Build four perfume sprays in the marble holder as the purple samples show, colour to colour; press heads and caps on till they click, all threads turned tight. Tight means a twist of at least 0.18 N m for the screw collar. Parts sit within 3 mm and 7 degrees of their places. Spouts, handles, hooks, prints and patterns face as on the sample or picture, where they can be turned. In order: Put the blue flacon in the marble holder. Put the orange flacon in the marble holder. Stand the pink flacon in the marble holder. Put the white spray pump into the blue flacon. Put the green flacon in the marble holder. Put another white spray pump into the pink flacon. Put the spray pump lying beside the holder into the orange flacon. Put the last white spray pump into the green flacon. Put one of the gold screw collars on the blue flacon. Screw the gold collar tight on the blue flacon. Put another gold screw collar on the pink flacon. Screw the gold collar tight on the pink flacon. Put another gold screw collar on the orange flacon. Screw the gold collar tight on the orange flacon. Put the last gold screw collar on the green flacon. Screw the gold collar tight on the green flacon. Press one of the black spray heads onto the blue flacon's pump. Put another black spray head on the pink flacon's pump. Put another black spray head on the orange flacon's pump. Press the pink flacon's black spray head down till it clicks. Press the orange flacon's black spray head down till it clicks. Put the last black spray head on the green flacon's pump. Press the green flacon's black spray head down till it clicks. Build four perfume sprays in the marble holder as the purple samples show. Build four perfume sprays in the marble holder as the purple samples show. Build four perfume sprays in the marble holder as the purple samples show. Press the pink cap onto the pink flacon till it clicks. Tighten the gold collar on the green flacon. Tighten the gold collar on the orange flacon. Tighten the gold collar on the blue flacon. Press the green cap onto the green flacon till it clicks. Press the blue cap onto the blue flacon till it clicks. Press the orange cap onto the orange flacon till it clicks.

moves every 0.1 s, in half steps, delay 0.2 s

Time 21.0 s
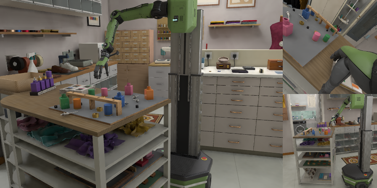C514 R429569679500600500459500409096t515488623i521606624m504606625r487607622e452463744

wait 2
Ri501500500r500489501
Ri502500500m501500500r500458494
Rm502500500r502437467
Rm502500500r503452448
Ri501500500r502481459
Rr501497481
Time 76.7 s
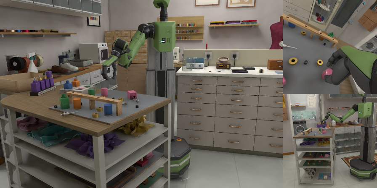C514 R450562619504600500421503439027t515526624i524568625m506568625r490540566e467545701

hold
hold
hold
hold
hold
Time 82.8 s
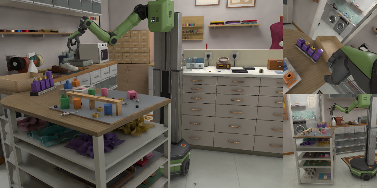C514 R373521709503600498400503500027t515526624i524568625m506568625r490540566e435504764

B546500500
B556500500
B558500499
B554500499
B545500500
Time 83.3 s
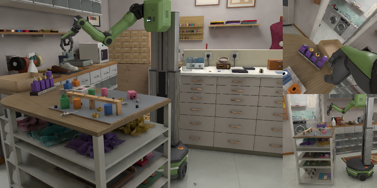C514 R363521691503600498400503500027t515526624i524568625m506568625r490540566e427504749

B531500501
B515500502
B503500504
B499500511
B499500519
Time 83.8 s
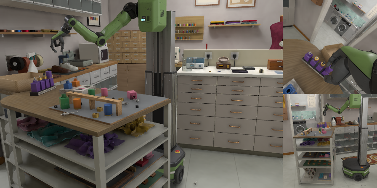C514 R354522676504600498400504500027t515526624i524568625m506568625r490540566e417504732

B499500527
R499504492500498500500 B500500534
B500500541
R503500500 B500500548
B500500554
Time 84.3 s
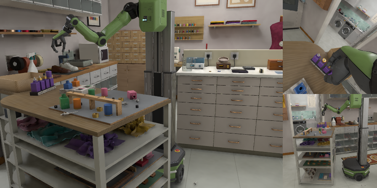C514 R361521663503600498400503491027t515526624i524568625m506568625r490540566e418504725

B500500560
R501500498 B500500566
R501500496 B500500571
B500500576
B500500580
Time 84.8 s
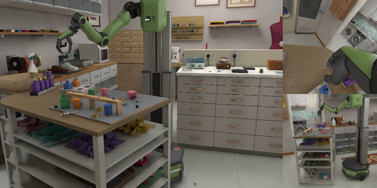C514 R382521631504600499405503470027t515526624i524568625m506568625r490540566e425504705

B499500582
B499500585
B500500588
B500500589
B500500590
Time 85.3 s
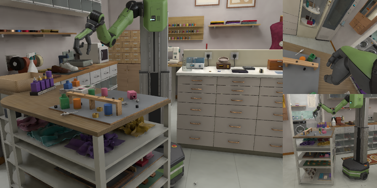C514 R422521595504600500417503444027t515526624i524568625m506568625r490540566e441504678

B500500590
B501500590
B500500587
B500500585
B500500582
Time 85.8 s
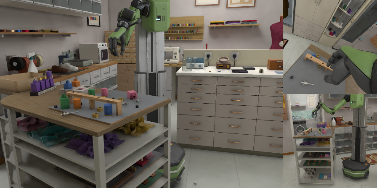C514 R475521570504600501439503421027t515526624i524568625m506568625r490540566e468504655

B500500578
B500500574
B500500570
B500500564
B500500558
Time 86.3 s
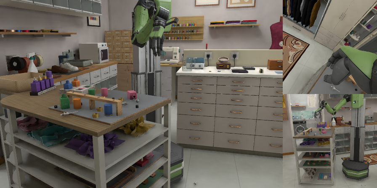C514 R527521563503600502463503407027t515526624i524568625m506568625r490540566e496504643

B500500552
B500500546
R500500500 B500500539
R497500500 B500500531
B500500523
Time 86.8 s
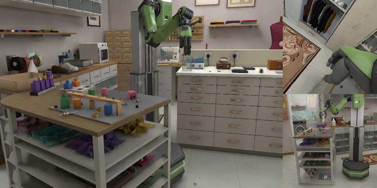C514 R562521567503600503481503402027t515526624i524568625m506568625r490540566e518504639

B500500515
R498498499500500500500 B500500508
hold
hold
hold
